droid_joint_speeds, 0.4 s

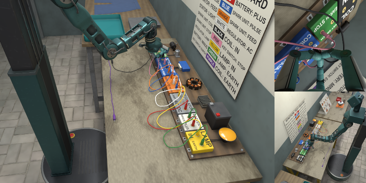R joints -25 25 90 -1 -107 0, 579 232 85, 67 30 -67, 61 29 74, 1, tips 0 -5 133, 9 5 137, -9 5 137. Torso joints 698. Base. Camera 233 -894 755, 13 75 -65, 99 -14 3

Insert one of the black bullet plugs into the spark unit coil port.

[0.03, 0.00, -0.01, 0.00, 0.01, -0.17, 1.00, 0.000, 0.000, 0.000, 0.000, 0.000, 0.000, 0.000, 0.000, 0.000, 0.000, 0.000, 0.000, 0.000]
